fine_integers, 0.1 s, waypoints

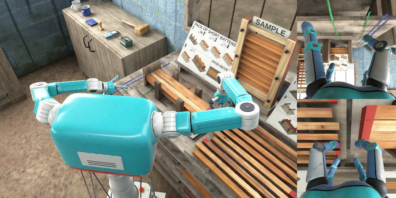R 362 -518 977, -1 1 -100, 100 3 -1, 56, tips 0 -35 123, 35 0 123, 0 35 123, -35 0 123. L 496 94 933, 56 -53 -64, 16 82 -54, 100, tips 0 57 123, 90 0 114, 0 -57 123, -90 0 114. Base. Camera -686 -356 2093, 69 16 -71, 16 -98 -6
36179,-51755,97680,-21742,-22471,58,5635,0,-3505,12322,3496,0,12338,0,3470,12297,-3511,0,12271,49588,9431,93293,-263,23947,-7857,10017,0,5697,12288,9001,0,11382,0,-5660,12323,-8956,0,11416,0,0,0

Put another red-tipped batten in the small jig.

34937,-54940,96831,-22106,-22901,-377,5682,0,-3528,12327,3396,0,12229,0,3481,12292,-3441,0,12288,49546,9432,93337,-265,23884,-7825,9982,0,5648,12272,9405,0,11019,0,-5634,12304,-9325,0,11134,-2,-14,2
